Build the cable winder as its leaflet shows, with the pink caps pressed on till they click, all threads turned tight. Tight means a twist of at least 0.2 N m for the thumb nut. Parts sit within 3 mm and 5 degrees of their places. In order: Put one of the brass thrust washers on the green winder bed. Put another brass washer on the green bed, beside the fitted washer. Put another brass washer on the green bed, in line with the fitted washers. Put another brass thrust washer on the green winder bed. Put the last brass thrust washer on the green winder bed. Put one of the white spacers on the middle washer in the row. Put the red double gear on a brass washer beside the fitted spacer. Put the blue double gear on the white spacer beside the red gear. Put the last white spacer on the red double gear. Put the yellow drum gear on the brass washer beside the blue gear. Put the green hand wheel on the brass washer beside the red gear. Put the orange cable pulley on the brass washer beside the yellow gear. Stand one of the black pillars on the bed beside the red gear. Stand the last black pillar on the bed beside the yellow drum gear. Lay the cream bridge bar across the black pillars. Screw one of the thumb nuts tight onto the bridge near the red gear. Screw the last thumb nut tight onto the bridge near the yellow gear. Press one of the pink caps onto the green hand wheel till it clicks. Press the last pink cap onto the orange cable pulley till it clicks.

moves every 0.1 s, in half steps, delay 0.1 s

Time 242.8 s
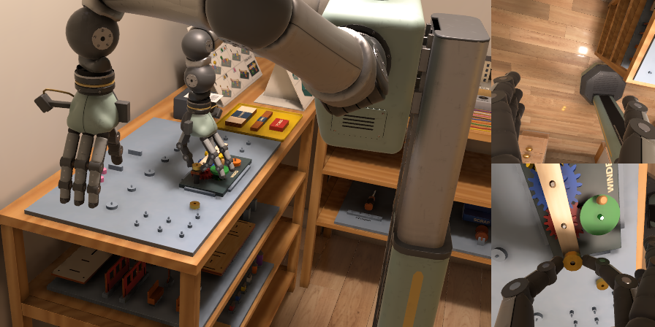C526 R481684625500600500576500435021t500479645i523589639m500518647r477589640e516583682 L448621483500600499522501598126t500576645i523426647m500426647r477426647e505541437

R499498497499614502500e500506500
R498498499500616500500e494490494 Le495498504
R498498499500616500500
R498498499500616500500e500508500
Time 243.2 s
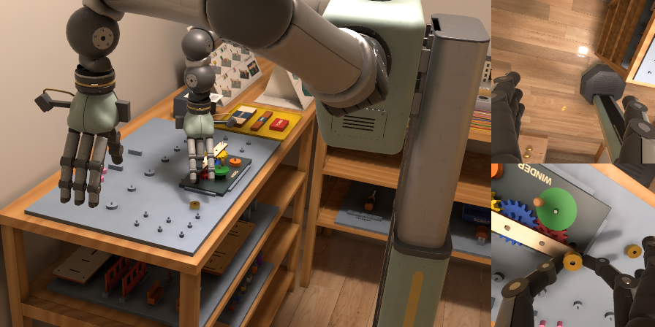C526 R481684624500600500501500400021t500479645i523589639m500518647r477589640e516583682 L448621483500600499522501598126t500576645i523426647m500426647r477426647e505541437

R500498500499616502500e498496499
R499498502499616502500e497488498
R499498502500616500500
R499498502500618500500
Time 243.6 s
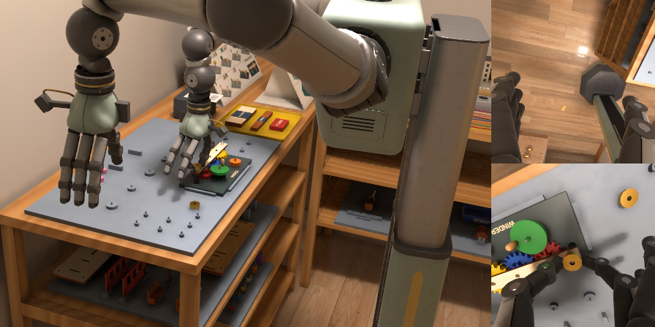C526 R480684624500600500432500426021t500479645i523589639m500517647r477589640e516582682 L448621483500600499522501598126t500576645i523426647m500426647r477426647e505542437

R501498503500618500500e502512501
R501498503499616502500
R502498501499608502500
R502498501500566500500
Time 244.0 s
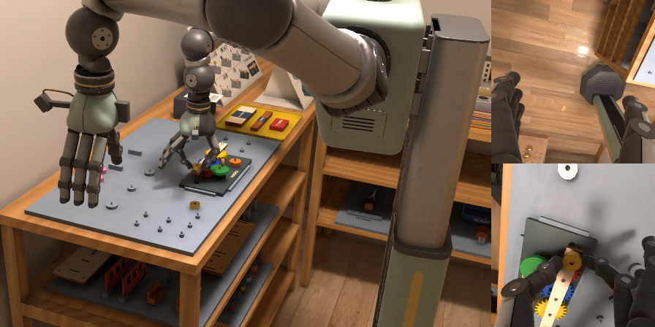C526 R480684625500600500401500513021t500479645i523589639m500517647r477589640e517586682 L448621483500600499522501598126t500576645i523426647m500426647r477426647e505542437

R502498501500526500500
hold
hold
R502498501500498500500t500504499m500497499
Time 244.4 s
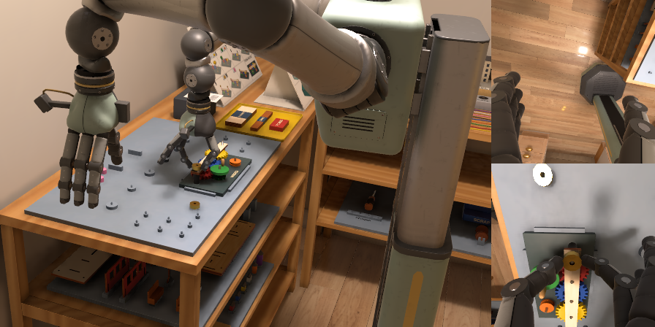C526 R480684625500600500403500524021t500479645i523589639m500517647r477589640e517587683 L448621483500600499522501598126t500576645i523426647m500426647r477426647e505542437

R502498501500496500500t500501500m500499500
R502498501500488500500t500499500m500501500
R502500501500474500500
R502500501500440500500t500499500m500501500e497490498
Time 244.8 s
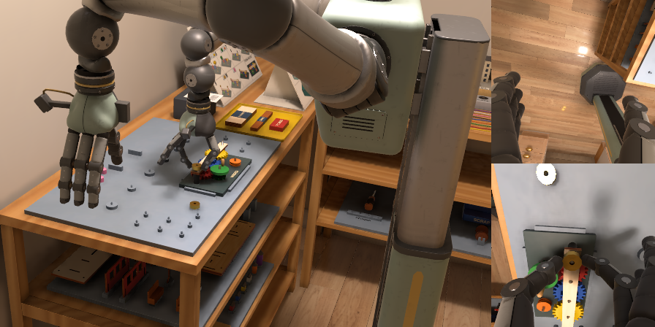C526 R480684625500600500402500518023t500478646i523589639m500518647r477589640e517587682 L448621483500600499522501598126t500576645i523426647m500426647r477426647e505542437

R502500501500404500500t500499500m500501500
R503498499500388500500t500497500m500503500e491486492
R503500499500386500500t500495500m500504500
R503500499500384500500e491482492
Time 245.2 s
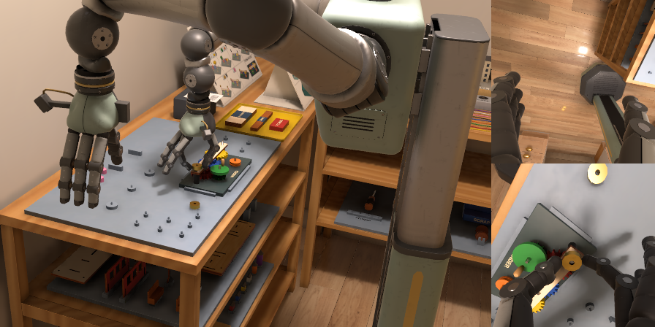C526 R480684625500600500413500450026t500476646i523589639m500520647r477589640e517584682 L448621483500600499522501598126t500576645i523426647m500426647r477426647e505542437

R503500499500382500500t500499500i500506496m500503500r500506496
R503498499499382502500i500510493r500510493
R503498499500384500500i500511492r500511492e492482493
R503498499502386501500i500508494r500509493
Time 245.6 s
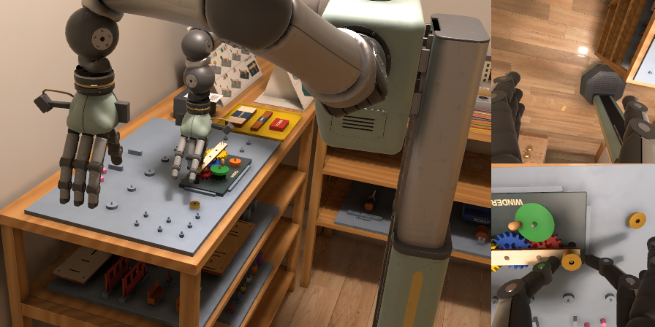C526 R480684624500600500492500400032t500474646i523597634m500523647r477596634e515580681 L448621483500600499522501598126t500576645i523426647m500426647r477426647e505542437

R502498501502384501500i500505496
R504500500500382500500r500503497
R503498502500384500500i500501499e493482492
R502498501500386500500r500501499
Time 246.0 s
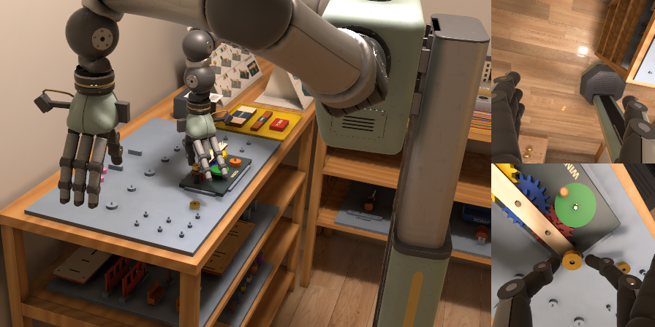C526 R481684624500600500572500430032t500474646i523602630m500523647r477601630e514576680 L448621483500600499522501598126t500576645i523426647m500426647r477426647e505542437

R503498499500386500500
R504500500500382500500i500502498e493482492
R503498502500384500500
R502498501500384500500
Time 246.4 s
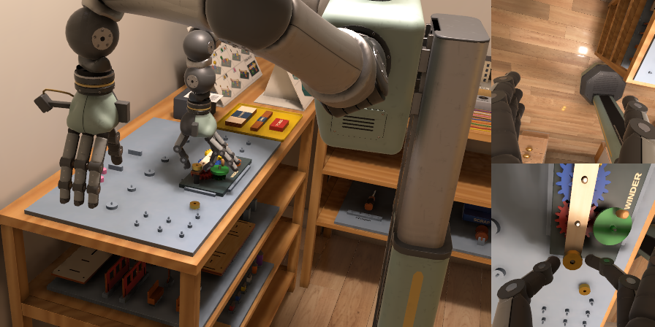C526 R481684624500600500600500509032t500474646i523601631m500523647r477602629e513572678 L448621483500600499522501598126t500576645i523426647m500426647r477426647e505542437

R502500501500384500500
R502498501499386502500e499502497
R502498504500386500500
R502498504500384500500e500502500
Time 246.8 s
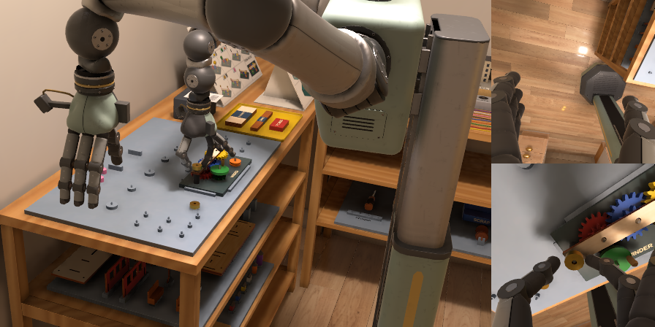C526 R481684624500600500567500574032t500474646i523601631m500523647r477602629e513571678 L448621483500600499522501598126t500576645i523426647m500426647r477426647e505542437

R502498501500384500500e501506503
R502500501500384500500
R502500501500384500500
R502498501499384502500
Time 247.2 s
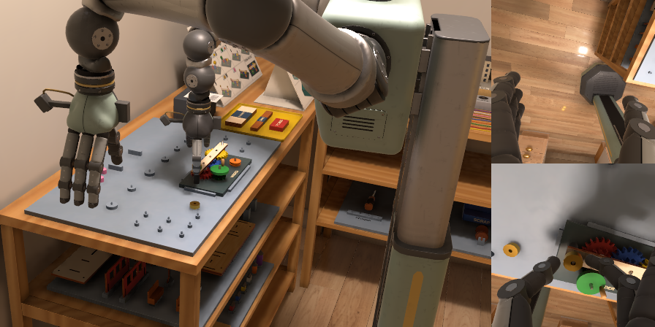C526 R481684625500600500485500599032t500474646i523601631m500523647r477602629e513571678 L448621483500600499522501598126t500576645i523426647m500426647r477426647e505542437

R502498501499394502500e494480490
R502498501500432500500
R502498501500476500500
hold
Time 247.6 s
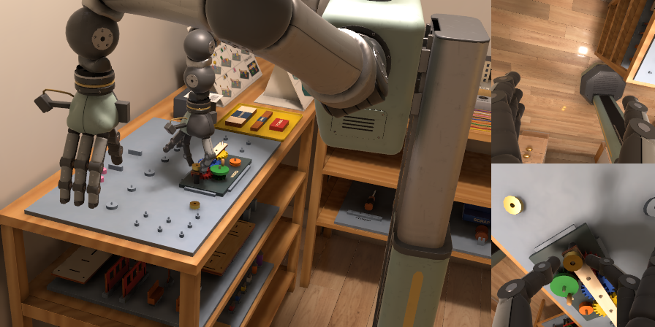C526 R480684625500600500430500572032t500474646i523601631m500523647r477602629e512568676 L448621483500600499522501598126t500576645i523426647m500426647r477426647e505542437

hold
Rt500503500i500502498m500498500
Rt500507500m500494500
R502498501500502500500
R502498501500506500500t500507500m500494500
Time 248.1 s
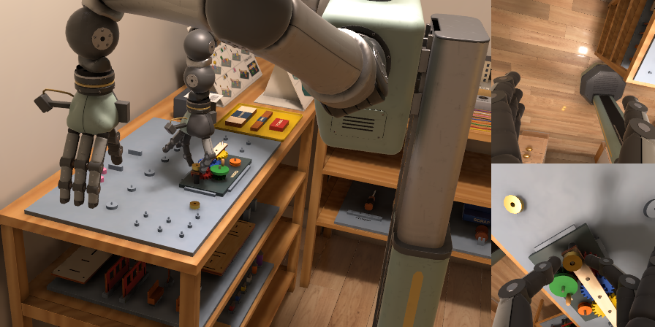C526 R480684625500600500431500572026t500477646i523600631m500521647r477602629e512568676 L448621483500600499522501598126t500576645i523426647m500426647r477426647e505542437

R502500501500514500500m500494500
R502500501500528500500t500503499m500498499
R503500502500564500500t500506497i500500499m500493497r500497503
R503500502500598500500i500498502r500495504
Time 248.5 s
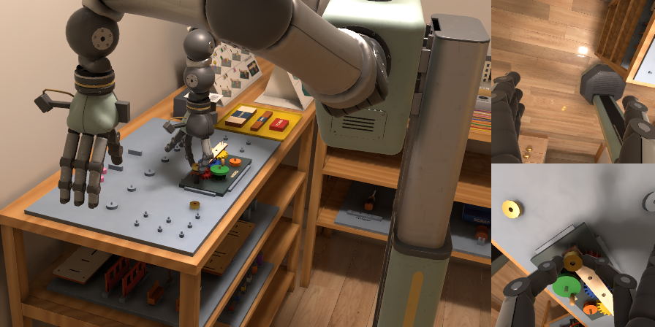C526 R480684625500600500444500583021t500480646i523600631m500518647r477602629e513569677 L448621483500600499522501598126t500576645i523426647m500426647r477426647e505542437

R503500502500612500500t500506498i500497502m500492498r500494505
R503498502500614500500i500498502r500494505e502518504
R503498499500616500500r500494505
R503498499500616500500i500496503r500493505
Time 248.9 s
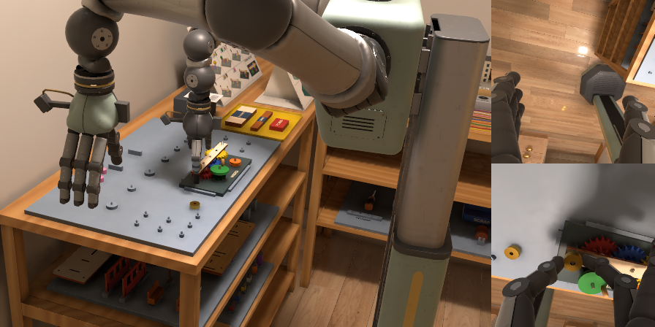C526 R481684625500600500512500599020t500480645i523596634m500518647r477597634e514572679 L448621483500600499522501598126t500576645i523426647m500426647r477426647e505542437

R503498499500616500500i500497502r500496503e502518504
R503498499500616500500
R503498499500614500500i500498501r500498501
R503500499500616500500i500497502m500492497r500499501e501512503
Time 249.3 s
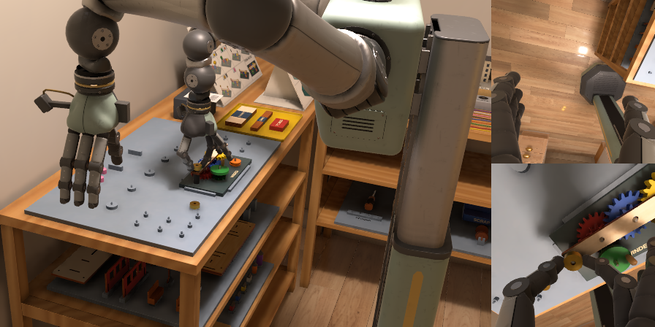C526 R481684625500600500583500556020t500480645i523593637m500518647r477592638e515576680 L448621483500600499522501598126t500576645i523426647m500426647r477426647e505542437

R501500498500616500500
R501498498500614500500i500496502r500499500
R501498498499616502500r500502499
R501498498499616502500e502514504
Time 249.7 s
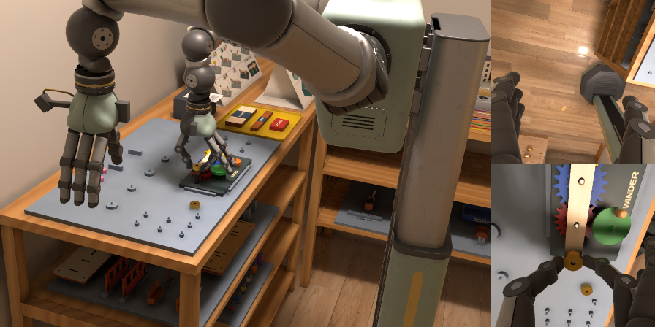C526 R481684625500600500593500463020t500480645i523589639m500518647r477590639e516581681 L448621483500600499522501598126t500576645i523426647m500426647r477426647e504541437

R501498498500614500500r500499500
R500498500500614500500r500500499
R500498500500616500500
R500498500500616500500r500499501e498498499
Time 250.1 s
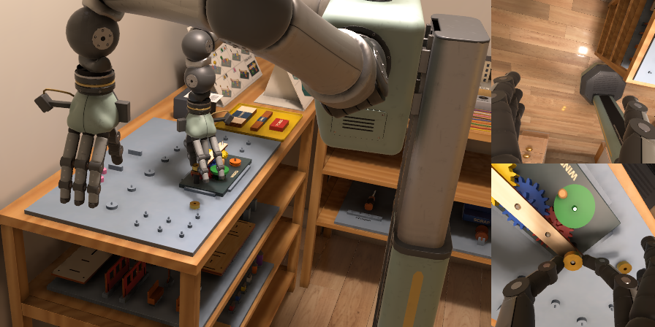C526 R481684625500600500543500410020t500480645i523588639m500518647r477590639e516583682 L448621483500600499522501598126t500576645i523426647m500426647r477426647e505542437

R500498500499616502500e495486497 Le496498502
R500498500499614502500
R499498502500616500500
R499498502500614500500e497494498
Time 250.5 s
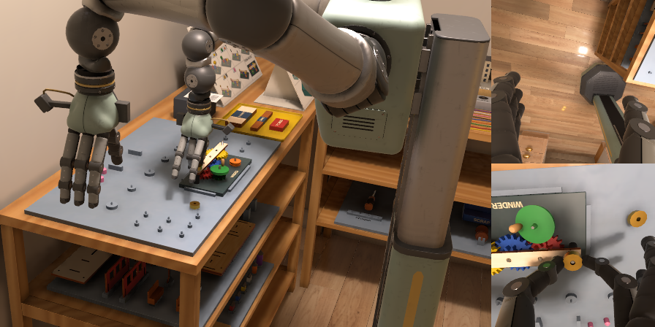C526 R481684625500600500449500414020t500480645i523588639m500518647r477590639e517584682 L448621483500600499522501598126t500576645i523426647m500426647r477426647e505542437

R499498502500614500500r500501499e497486498
R499498502500616500500
R502498501499616502500
R502498501499606502500r500499500e503512502
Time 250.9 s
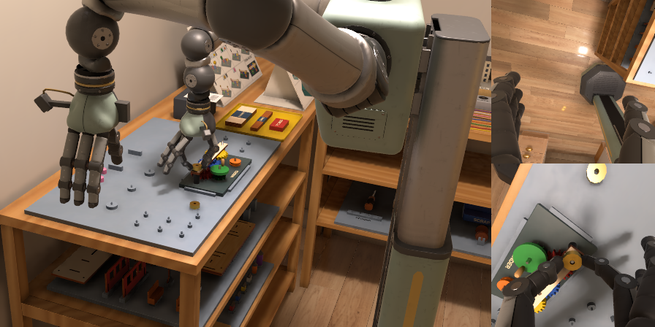C526 R480684625500600500402500481020t500480646i523588639m500517647r477590639e517585682 L448621483500600499522501598126t500576645i523426647m500426647r477426647e504542437

R501498503500568500500
R502498501500524500500
R502498501
R502498501500500500500
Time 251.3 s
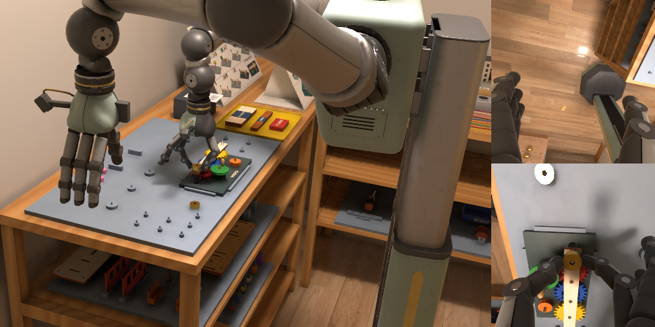C526 R480684625500600500403500522020t500480646i523588639m500517647r477588639e517585682 L448621483500600499522501598126t500576645i523426647m500426647r477426647e504541437

hold
Rt500505499m500495499
Rt500502500m500498500
R502498501500496500500t500499500m500501500
R502498501500488500500
R502500501500476500500t500499499m500501499
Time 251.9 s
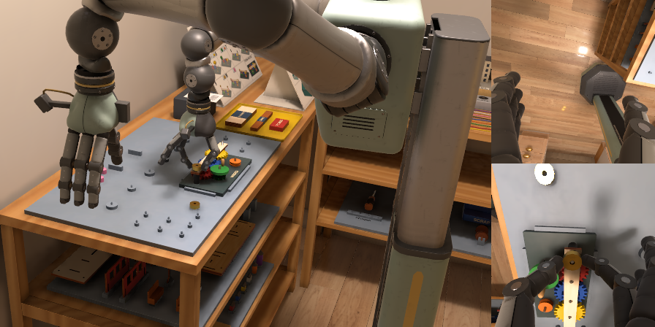C526 R480684625500600500402500521021t500479646i523588639m500518647r477588639e517585682 L448621483500600499522501598126t500576645i523426647m500426647r477426647e504541437

R502500501500440500500t500499500m500501500
R502500501500404500500t500497500m500503500e493488496
R502500501500386500500t500495499i500505497m500505500r500505497 Le497498505
R503498499500386500500i500509494r500509494
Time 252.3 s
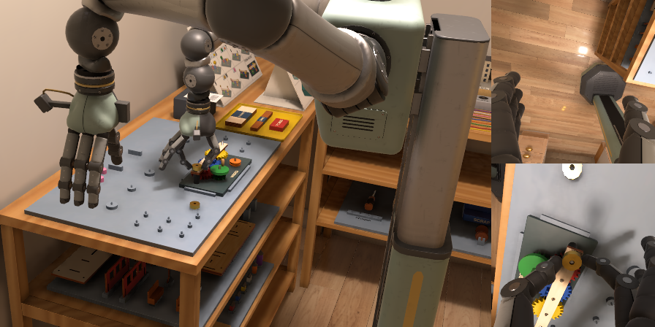C526 R480685625500600500405500468026t500476646i523588639m500520647r477588639e516582682 L448622483500600499522501598126t500576645i523426647m500426647r477426647e505542437

R501496498499386502500t500498499i500510493r500510493
R504502500500384500500t500501500i500509494r500509493
R503498499500384500500t500501500i500507495r500506495
R503498499500384500500r500504497e492480493
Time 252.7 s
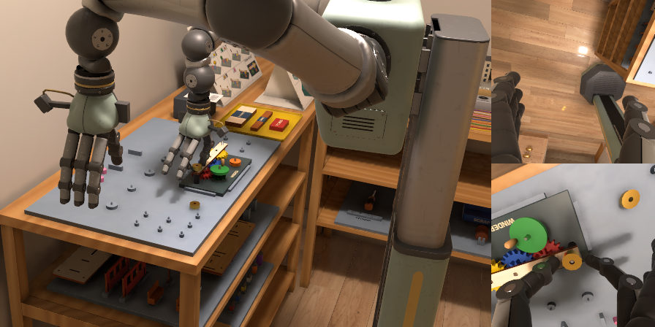C526 R480684625500600500453500412032t500474645i523598633m500523647r477598633e516580681 L448621483500600499522501598126t500576645i523426647m500426647r477426647e505541437

R503498499500384500500i500502498r500503498
R503498499502386501500
R503500499500386500500e492484491
R503500502500386500500i500503497
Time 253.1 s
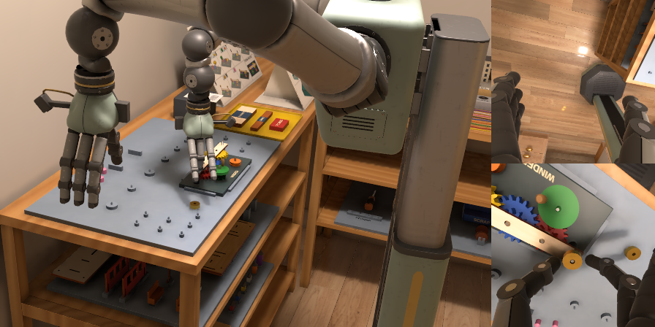C526 R480684624500600500536500407032t500474645i523601631m500523647r477603629e514577680 L448621483500600499522501598126t500576645i523426647m500426647r477426647e505541437

R503498502500384500500
R502498501499384502500e495484493
R502498501499386502500
R503498502500386500500
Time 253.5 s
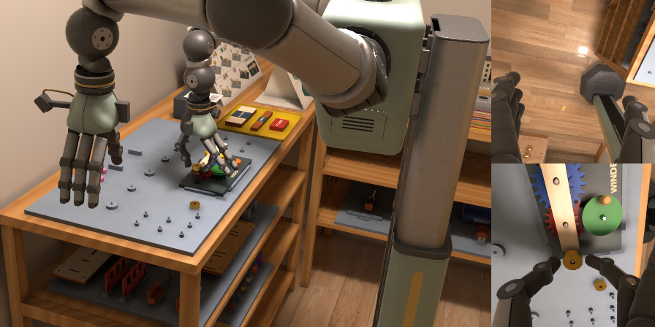C526 R480684624500600500597500477032t500474645i523600631m500524647r477603629e513572678 L448621483500600499522501598126t500576645i523426647m500426647r477426647e505541437

R503498502502384501500e498498499
R502500501500386500500
R503500502500384500500
R502500501500384500500e501504503
